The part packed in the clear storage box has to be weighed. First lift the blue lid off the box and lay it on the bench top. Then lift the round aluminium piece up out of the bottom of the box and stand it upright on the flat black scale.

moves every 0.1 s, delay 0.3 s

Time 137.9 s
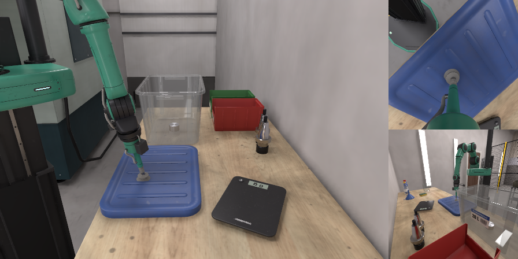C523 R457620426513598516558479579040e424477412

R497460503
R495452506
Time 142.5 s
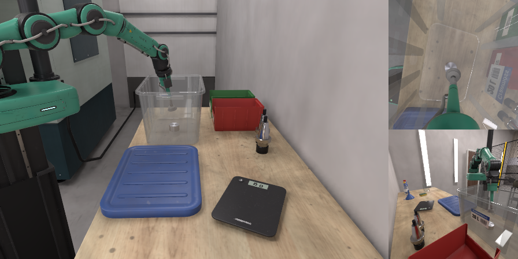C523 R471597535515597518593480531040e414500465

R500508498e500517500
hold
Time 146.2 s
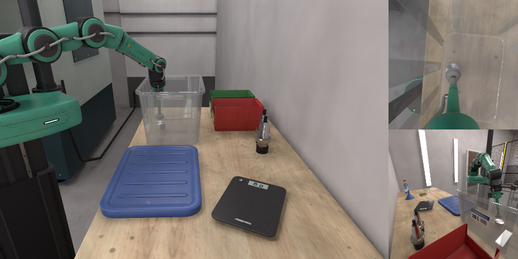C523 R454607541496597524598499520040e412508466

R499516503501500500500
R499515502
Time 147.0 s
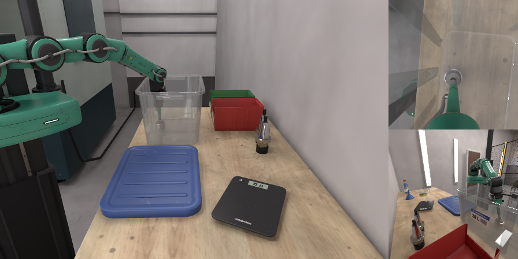C523 R454618544496597525598499520000e412520468

hold
hold
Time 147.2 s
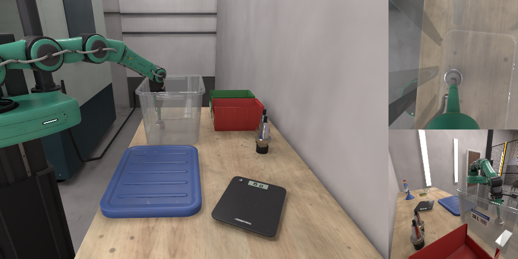C523 R453618543496597524598499520000e412521468

R501502502501500501500
hold
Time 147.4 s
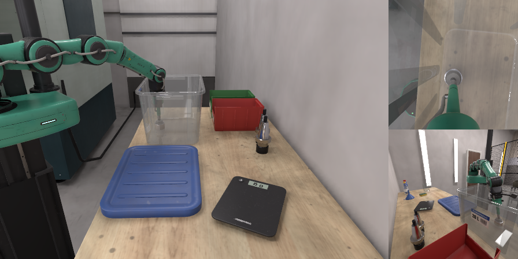C523 R453618543496597524598499520000e412522468

hold
R502494500
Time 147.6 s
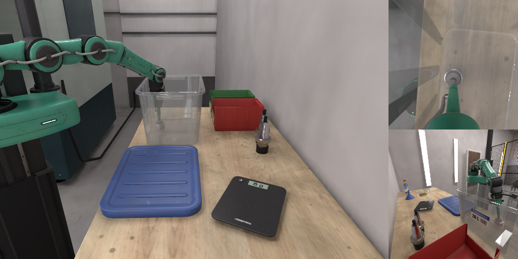C523 R453618543496597523598500520000e412522468

R503485498
R507471497
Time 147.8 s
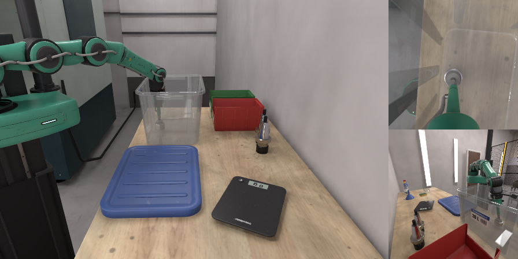C523 R453618543495597523598500520000e412522468

R510462495502500500500
R511455493502500499500
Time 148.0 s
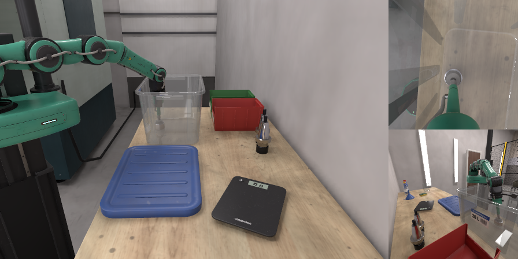C523 R453616543495597524598500520000e413519468

R511452491503500498500
R510449491503500498500
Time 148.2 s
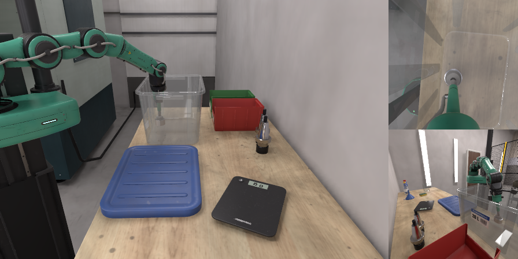C523 R455608541496597524598499520000e413512467

R509449489503501499500
R508450488503501498500
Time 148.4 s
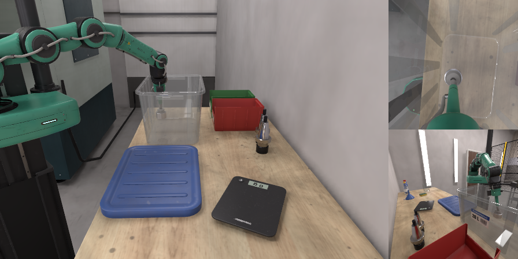C523 R457597539497597526598497520000e413503464

R507451487503500498500
R505451486503500498500
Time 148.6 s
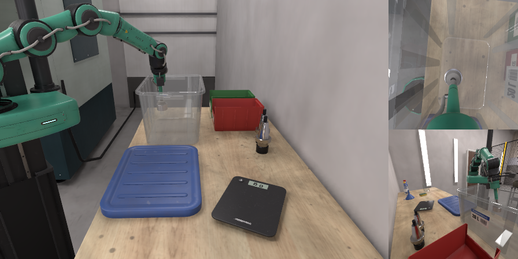C523 R459586537499596528598496519000e412495461

R504451485504500498500
R502453484504500498500
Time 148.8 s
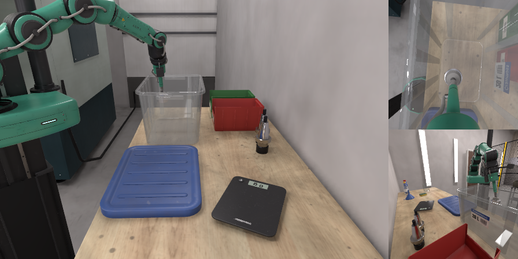C523 R460576534501596530598493519000e410487457

R501457484503500498500
R502466488503500498500
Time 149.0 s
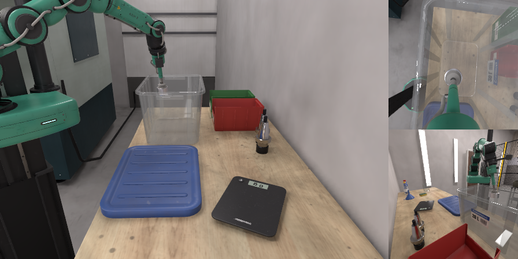C523 R461565531503595532598491518000e408479452

R502476492502500498500
R502489497
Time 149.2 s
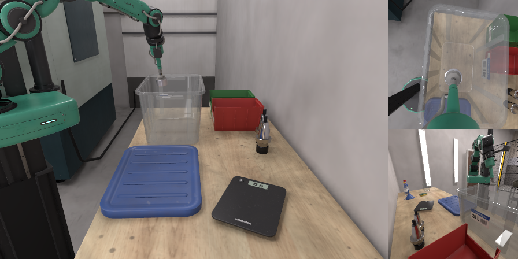C523 R460555527505594534598488518000e405473448

R502496500501500500500
R502500501502500501500
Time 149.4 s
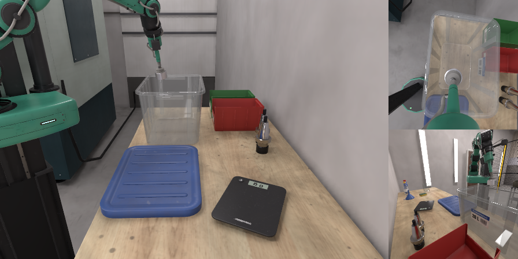C523 R460550525507593535598487518000e403470445

hold
hold
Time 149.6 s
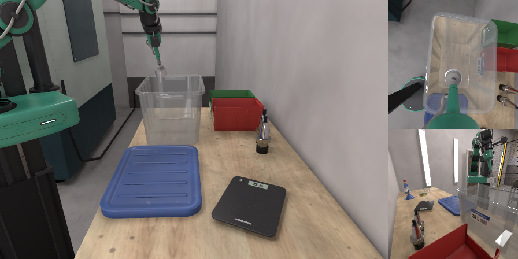C523 R460549525507594535598486518000e403469445

hold
hold
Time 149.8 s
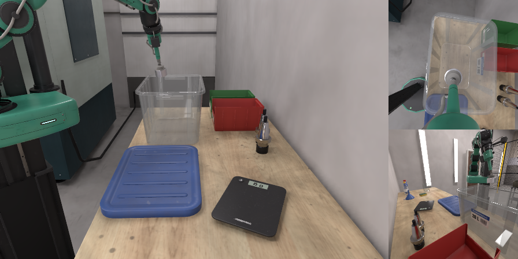C523 R461549525506593535598487517000e403469445

R501501502
R502501503
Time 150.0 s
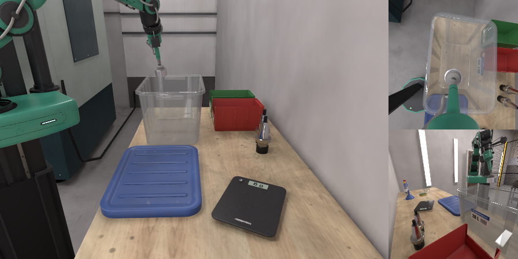C523 R461549525506593536598487517000e403469445

R503501503
hold
hold
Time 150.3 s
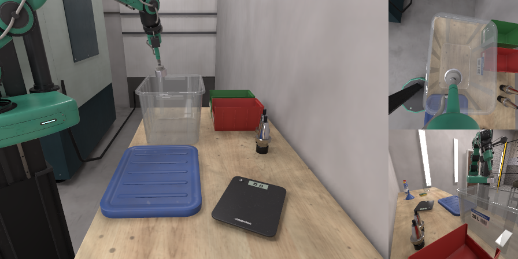C523 R461549525506593535598487517000e403469445

R506499494501503501500
R511499485501507502500
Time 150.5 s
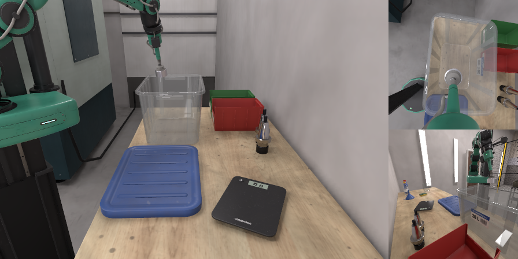C523 R461549525506593535598487517000e404470445

R517499473501512503500
R522498464501516504500
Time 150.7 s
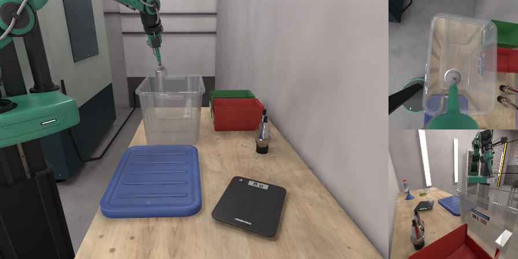C523 R461549524507593535598487516000e404469445

R525497459500517504500
R526497456500518504500
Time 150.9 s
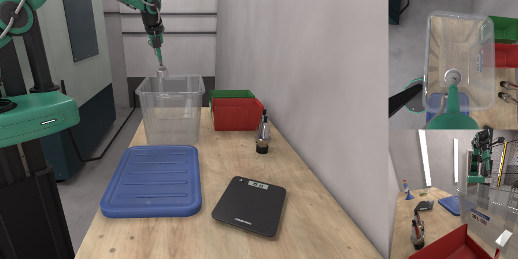C523 R465549519508593535599489507000e404468442

R527498455500519504500
R528498453500519503500
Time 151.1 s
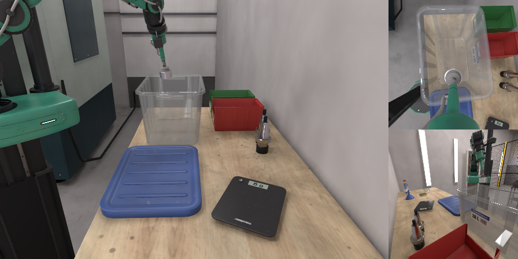C523 R470548510509594534600492494000e405466438

R529498452501518503500
R529498451501517502500
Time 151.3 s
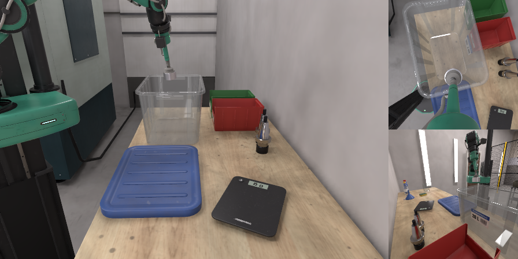C523 R475548501511594532598495480000e406465434

R529501451500517502500
R530503451500516501500
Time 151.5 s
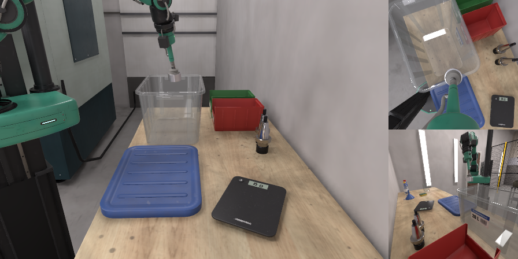C523 R481547490513594530594497467000e407464430

R530507452500515501500
R529511452500515501500
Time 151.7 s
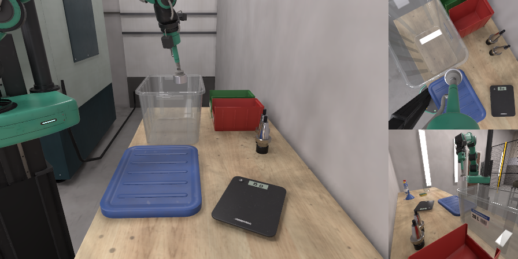C523 R487547480515595528590499456000e409463427

R528515453500514502500
R528519454500513502500
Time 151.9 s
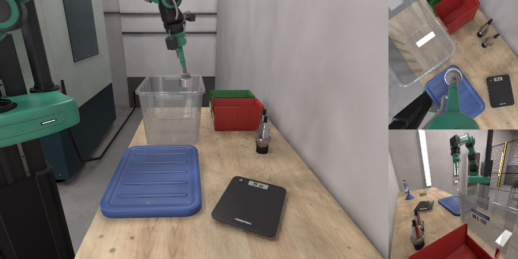C523 R493548469517595526584500446000e411464423

R528523455500511501500
R527526456500511501500
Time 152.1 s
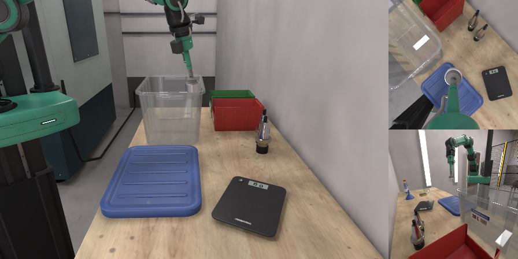C523 R499552459517596524578501437000e414466420

R526528457500510500500
R525530458500509500500
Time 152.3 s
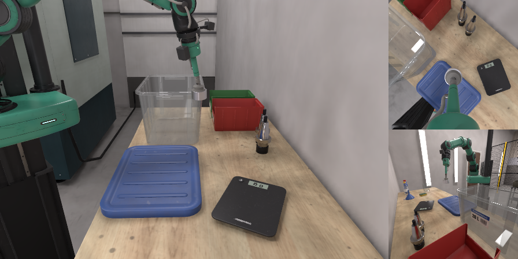C523 R504556450518596522572503431000e419469417

R524531459500508499500
R525532460499508499500
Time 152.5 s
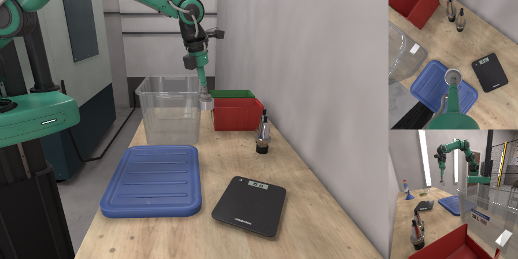C523 R510562440518596520566503425000e423473414

R525532460499507499500
R525531459500505499500
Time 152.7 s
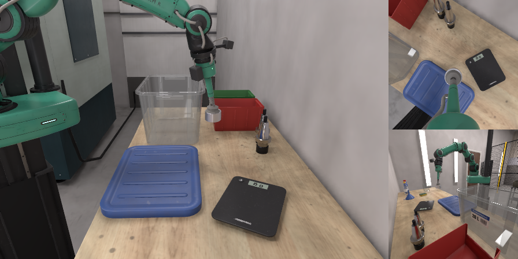C523 R515569431519596519562504421000e428478411

R525531459500504498500
R524532460499504498500
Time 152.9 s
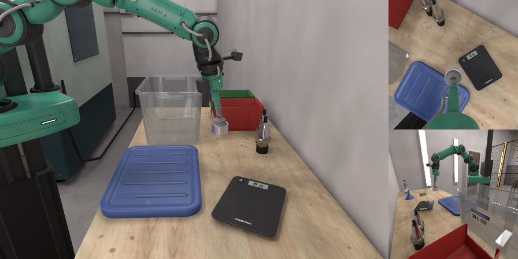C523 R520576423519597517557503418000e432485408

R523537463499503498500
R521541467499502497500
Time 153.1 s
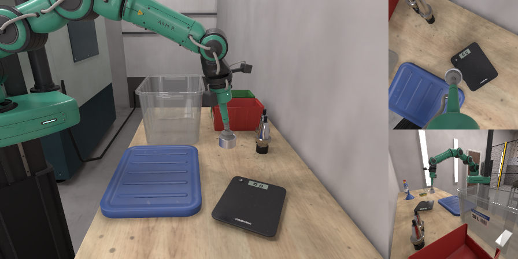C523 R525582414520597516555503417000e437492404

R516546476
R511546485
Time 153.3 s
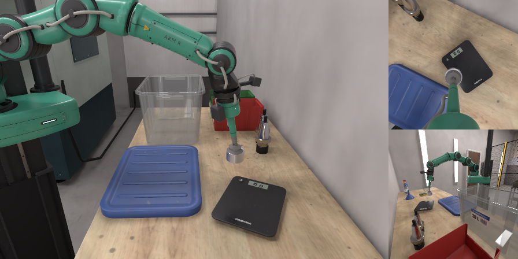C523 R529590406520597515553502415000e440502400

R507538493500500499500
R505527498
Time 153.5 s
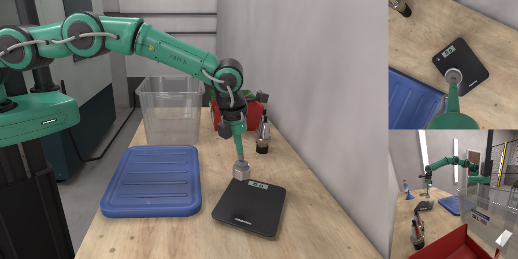C523 R532600400521597514553501415000e443512398

R504518500
R502514500
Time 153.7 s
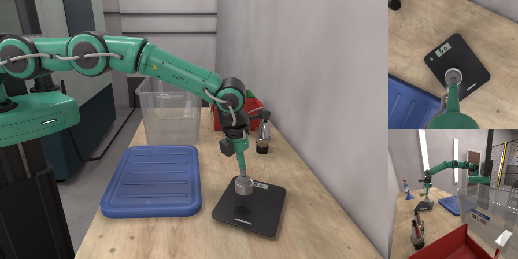C523 R533608398521597514553501415000e444521397

R503508500500500498500
hold
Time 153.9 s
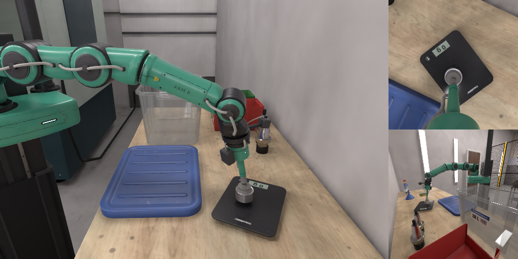C523 R534612398521597514553500415000e444524397

R502504500
hold
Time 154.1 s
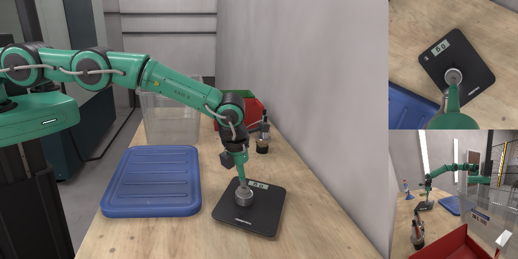C523 R534614398522597513553499415000e444525397

hold
R502504500500500500530
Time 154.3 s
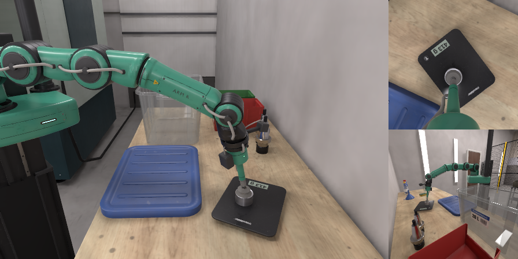C523 R534613398523597513553499415000e444524397

hold
hold
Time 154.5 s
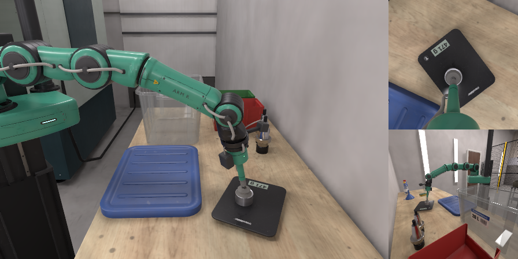C523 R534614398523597513553499415000e444524397

R501504500501500500500
R498500499
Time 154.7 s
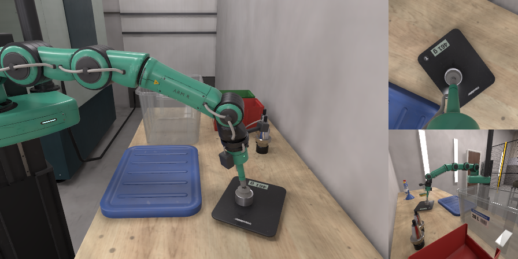C523 R534614399522597512553499415040e444524397

R495493498
R493485497
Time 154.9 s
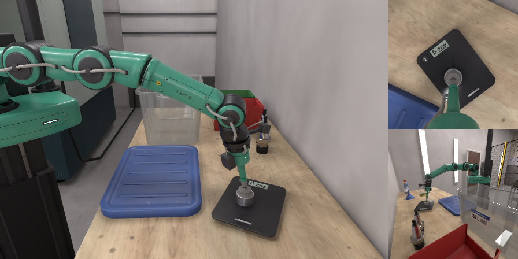C523 R535615399522597512552499415040e444524397

R491476497
R491468496
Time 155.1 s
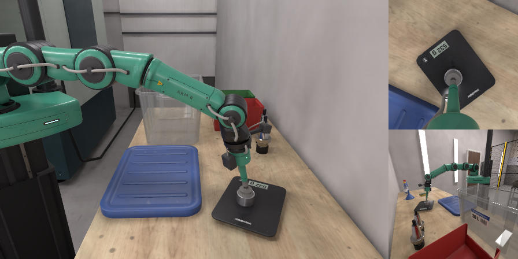C523 R535613398522597513553499415040e444522397

R490460495
R488460495500500500500
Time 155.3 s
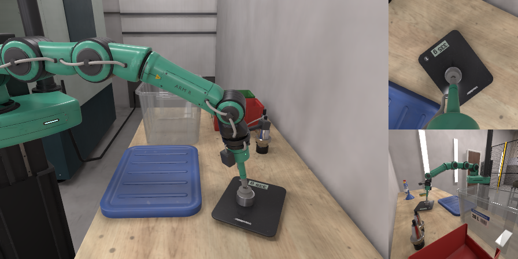C523 R533609398522597513552499415040e443516396

R491466495
R493477497
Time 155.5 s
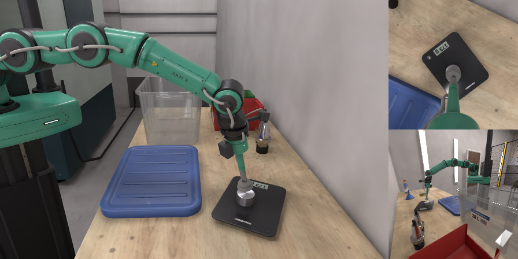C523 R531601397522597513552499415040e441507396

R496488498
hold
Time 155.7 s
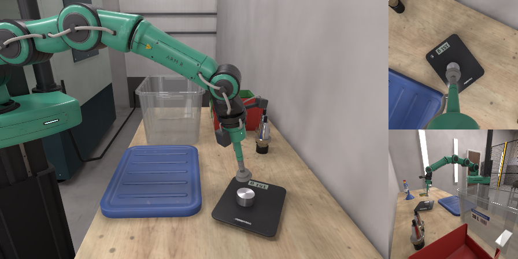C523 R530594396523596513552499415040e439500396

R498499500
hold
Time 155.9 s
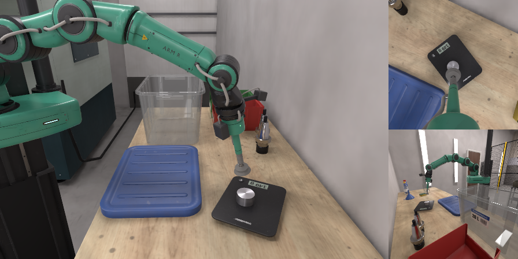C523 R529591395523596513552499415040e438498396

hold
hold
